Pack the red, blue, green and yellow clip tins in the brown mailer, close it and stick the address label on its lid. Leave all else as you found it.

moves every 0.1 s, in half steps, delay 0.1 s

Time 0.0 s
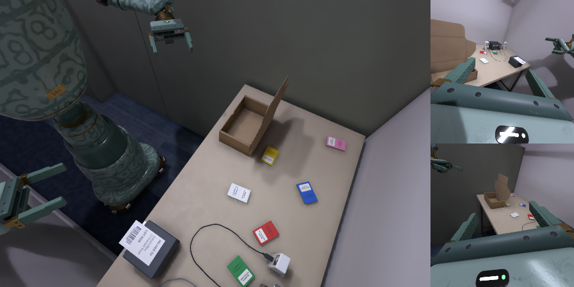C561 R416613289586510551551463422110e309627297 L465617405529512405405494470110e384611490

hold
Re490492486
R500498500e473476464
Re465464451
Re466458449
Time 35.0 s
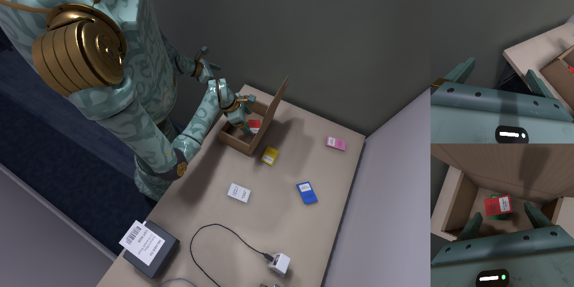C561 R533671370559581498497500400091e469631308 L509674436581553524529500404110e418627476

R449464417495512517500
R450476407497510518500
R454484400497508518500
R463492396497506516500
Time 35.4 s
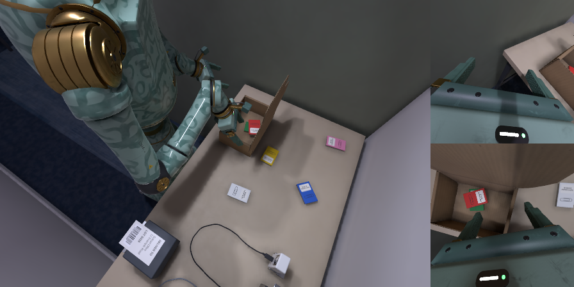C561 R522664352548587493490498401091e459632299 L509674436581553524529500404110e418627476

R472500395498502512500
R485508395498498508500
R499518397498494506500
R518526403499490502500
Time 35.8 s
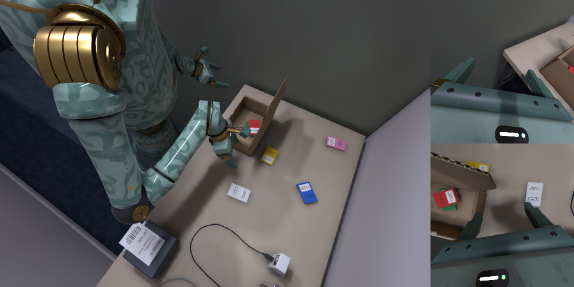C561 R518665327541591492491495401091e452620274 L509674436581553524529500404110e418627476

R538530411501488498500
R556532421501488496500
R571532434500488492500
R585528449501488490500
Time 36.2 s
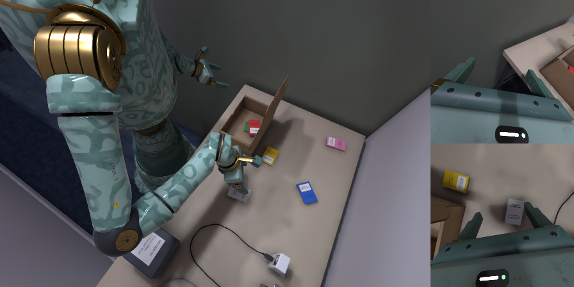C561 R527672311543590496499496400091e454610263 L509674436581553524529500404110e418627476

R596522463503490490500
R602516476503494490500
R605508487503498490500e549522536
R608500498503500490500e555524545
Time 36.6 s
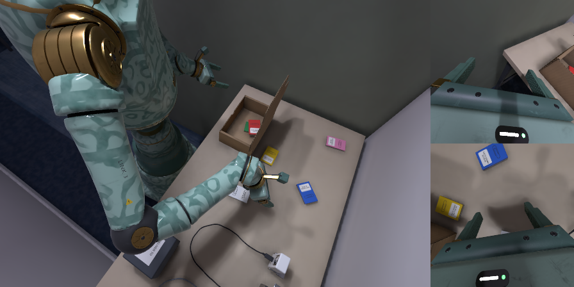C561 R548677303549587500505497400091e462609264 L509674436581553524529500404110e418627476

R609494507504502493500e564520550
R601490511504504495500
R588488515502506494500
R569488513501506496500
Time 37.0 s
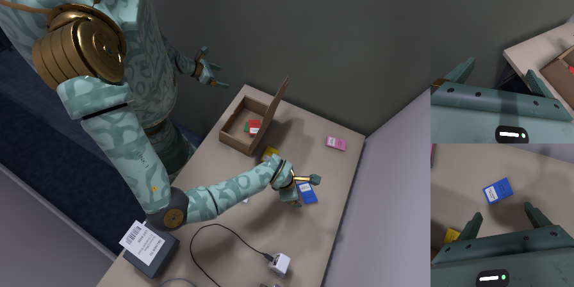C561 R571675304553585501503500400091e475612274 L509674436581553524529500404110e418627476

R547490511501504496500
R527494508
hold
R501498503
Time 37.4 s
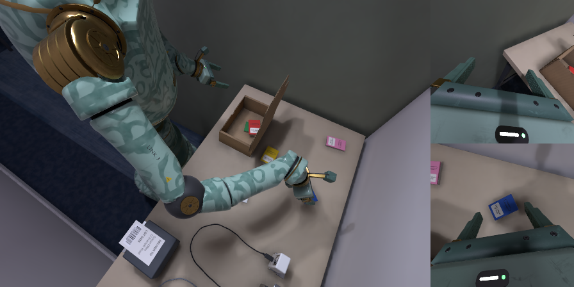C561 R580674306555584500500500400091e483613281 L509674436581553524529500404110e418627476

hold
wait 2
R503506503500500500519
R506514502
R510524501
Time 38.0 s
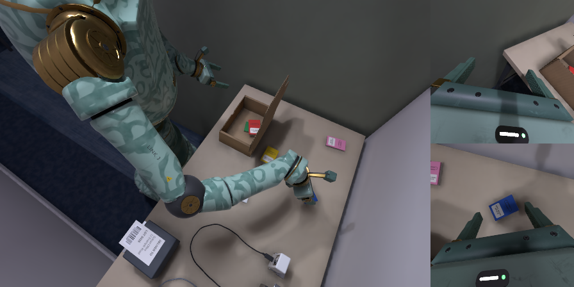C561 R580674306555584500500500400106e484613281 L509674436581553524529500404110e418627476

R516534501
R518540502
R518540502499500502500
R515536500
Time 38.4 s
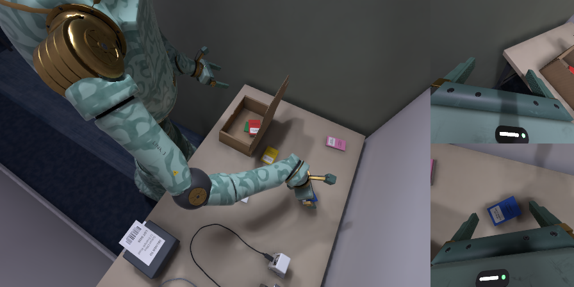C561 R584682306555584500500500400110e487614287 L509674436581553524529500404110e418627476

R513526500
R508518500
R504510501
hold
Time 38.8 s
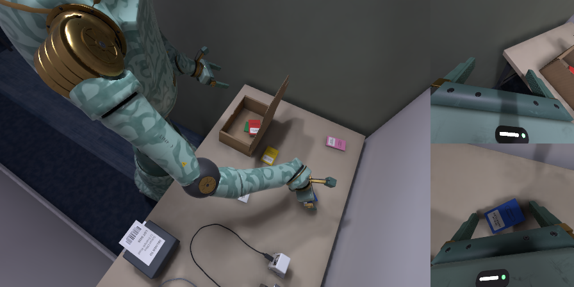C561 R587688306554584500500500400110e492614292 L509674436581553524529500404110e418627476

R500500500
hold
hold
R500500500500500500460
R500500500500500500460
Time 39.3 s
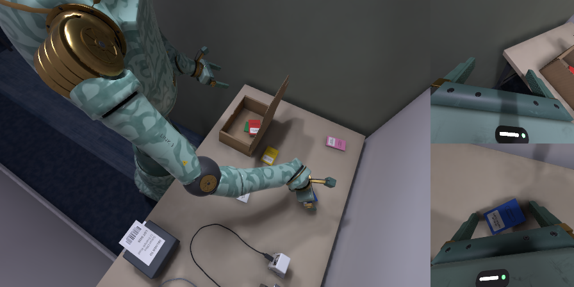C561 R587688306554584500500500400110e492614293 L509674436581553524529500404110e418627476

R500500500500500500460
R501500498500500500460
R500500500500500500490
R500500500500500500490
R500500500500500500490
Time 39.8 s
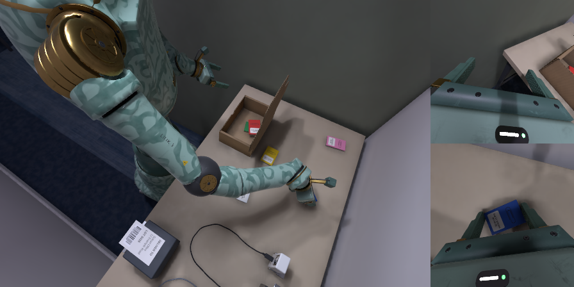C561 R587688306554584500500500400079e492614293 L509674436581553524529500404110e418627476

hold
R500494500
R498488499
R494478498
R487472496500502500500
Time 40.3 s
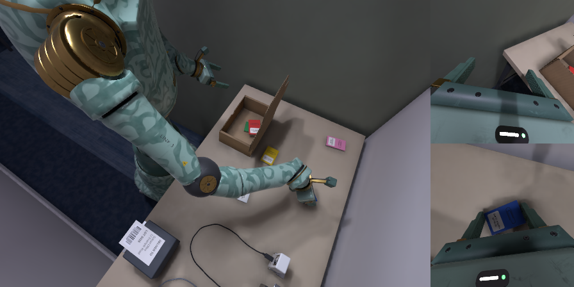C561 R587687306554584500500500400078e492614292 L509674436581553524529500404110e418627476

R471472493500506500500
R449476490500508500500e449512461
R426486487498510499500
R408498486498512499500
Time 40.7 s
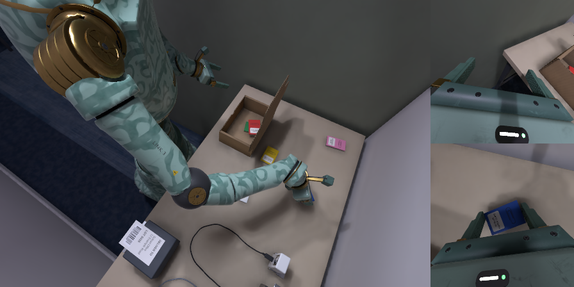C561 R580682305554584498497500400078e484615285 L509674436581553524529500404110e418627476

R399502487498512499500
R396500492498512499500
R394492498499512497500
R396486505499512497500e417502472
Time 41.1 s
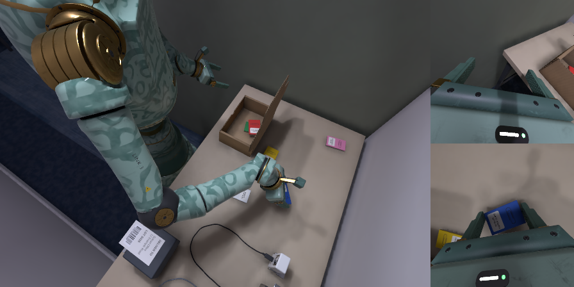C561 R556681302555583491486498401078e463616272 L509674436581553524529500404110e418627476

R397480514499510496500
R401474521497508495500
R408468534499506496500
R416464547502504494500
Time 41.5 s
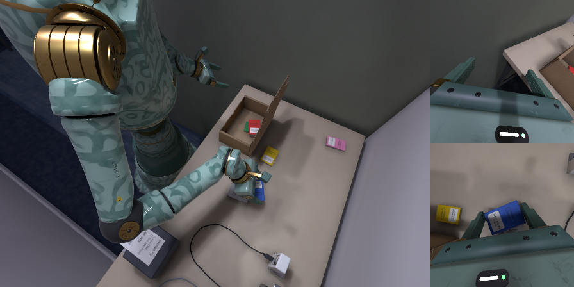C561 R537676305557581487480498402078e450616269 L509674436581553524529500404110e418627476

R428462561502502494500
R443464574501498496500
R460466586501496496500e472542556
R478470596501494498500
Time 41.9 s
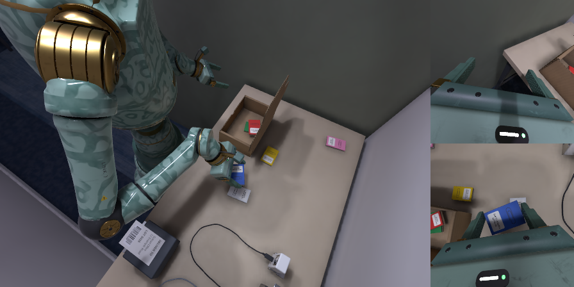C561 R521668318559579488479500402078e439618272 L509674436581553524529500404110e418627476

R493476603502492501500
R509484605504490501500
R521492605501490503500
R533496603501490504500
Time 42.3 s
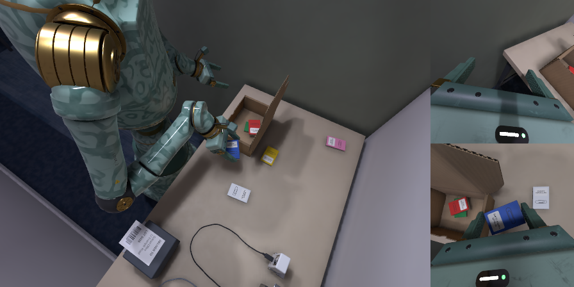C561 R519663339560579492485502401078e440629289 L509674436581553524529500404110e418627476

R540500601500488506500
R545506598502488507500
R543508589502490507500
R541508578500490506500
